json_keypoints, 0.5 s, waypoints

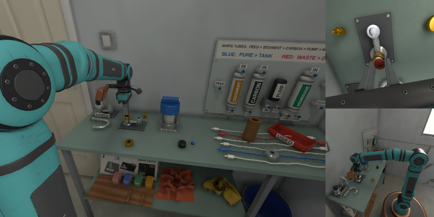R 634 -72 93, 0 0 -100, -100 9 0, 22. Camera -101 -229 501, 88 -6 -47, -5 -100 3
{"arm": {"points": [634.8, -71.1, 213.0, 655.0, -73.5, 93.0, 613.5, -69.6, 93.1]}}

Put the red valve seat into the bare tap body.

{"arm": {"points": [637.5, -68.2, 205.2, 656.7, -69.7, 85.1, 617.8, -66.1, 85.2]}}
